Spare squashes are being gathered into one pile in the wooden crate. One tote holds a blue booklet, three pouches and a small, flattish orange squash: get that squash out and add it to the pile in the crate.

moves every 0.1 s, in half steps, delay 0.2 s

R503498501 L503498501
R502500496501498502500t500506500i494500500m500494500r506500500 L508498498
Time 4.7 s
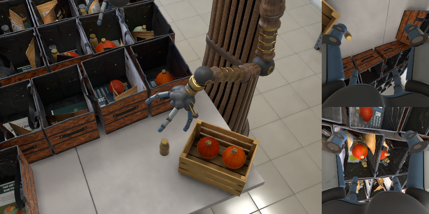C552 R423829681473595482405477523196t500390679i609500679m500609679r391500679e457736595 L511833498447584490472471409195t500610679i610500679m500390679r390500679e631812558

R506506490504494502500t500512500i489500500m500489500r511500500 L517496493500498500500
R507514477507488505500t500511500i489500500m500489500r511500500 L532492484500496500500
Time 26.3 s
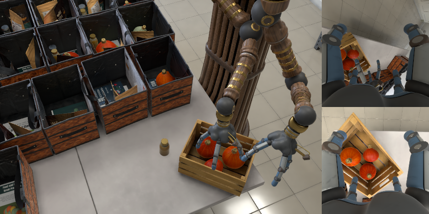C552 R576879476501597475407510536196t500390679i610500679m500610679r390500678e613782587 L617846439456584469513471405195t500610679i610500679m500390679r390500679e675833551

hold
hold
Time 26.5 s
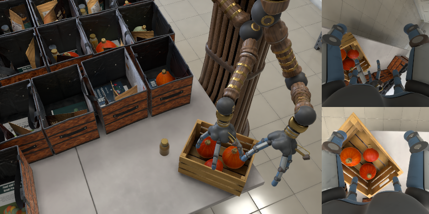C552 R576879476501597475407510536196t500390679i610500679m500610679r390500678e613782587 L617846439456584469513471405195t500610679i610500679m500390679r390500679e675833551

hold
hold
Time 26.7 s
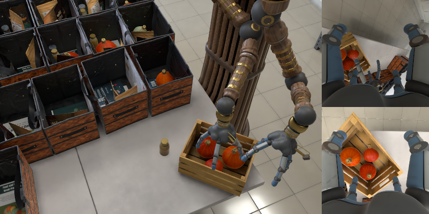C552 R576879476501597475407510536196t500390679i610500679m500610679r390500678e613782587 L617846439456584469513471405195t500610679i610500679m500390679r390500679e675833551

hold
hold
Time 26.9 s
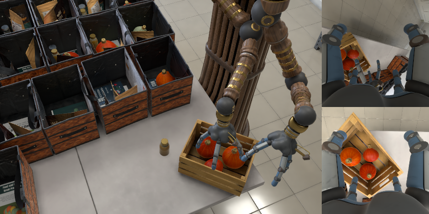C552 R576879476501597475407510536196t500390679i610500679m500610679r390500678e613782587 L617846439456584469513471405195t500610679i610500679m500390679r390500679e675833551

done
